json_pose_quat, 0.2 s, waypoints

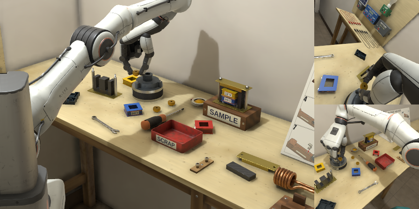R 636 -337 113, 1 0 -100, 31 95 0, 8, tips 22 46 176, 22 87 178, 9 64 89, -14 61 79, -31 60 72. Base. Camera -1066 -263 799, 90 -8 -43, -8 -100 1
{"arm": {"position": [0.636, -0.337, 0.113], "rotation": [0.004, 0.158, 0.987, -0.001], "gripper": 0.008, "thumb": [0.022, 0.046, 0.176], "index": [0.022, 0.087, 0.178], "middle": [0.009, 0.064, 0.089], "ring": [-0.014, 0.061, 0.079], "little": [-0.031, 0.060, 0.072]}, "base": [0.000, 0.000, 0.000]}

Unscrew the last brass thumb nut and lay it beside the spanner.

{"arm": {"position": [0.616, -0.323, 0.136], "rotation": [0.003, 0.176, 0.984, 0.000], "gripper": 0.000, "thumb": [0.022, 0.057, 0.173], "index": [0.024, 0.076, 0.174], "middle": [0.009, 0.063, 0.089], "ring": [-0.014, 0.062, 0.079], "little": [-0.031, 0.059, 0.072]}}
